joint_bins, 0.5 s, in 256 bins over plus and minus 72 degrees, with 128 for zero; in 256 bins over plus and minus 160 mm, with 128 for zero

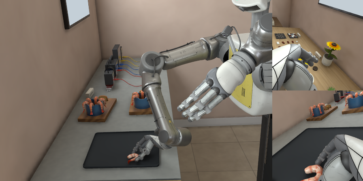R joints 91 7 -114 89 -125 100 36, 577 -16 21, 78 6 -63, 6 -100 -2, 26, tips 13 19 134, 17 76 136, 7 47 80, -11 43 71. L joints 89 128 -64 133 -99 59 -64, 461 415 446, 65 -39 -65, -49 -87 3, 104, tips 9 10 133, 25 -112 135, 6 -113 135, -11 -113 131. Torso joints 710. Camera 675 1113 756, -10 -93 -36, -99 13 -7

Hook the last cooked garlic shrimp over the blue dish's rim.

128 128 128 128 128 128 128 22 127 131 127 128 124 127 128 128 124 128 128 126 128 128 128 128 128 128 128 255 128 128 128 128 128 128 128 128 128 128 128 128 128
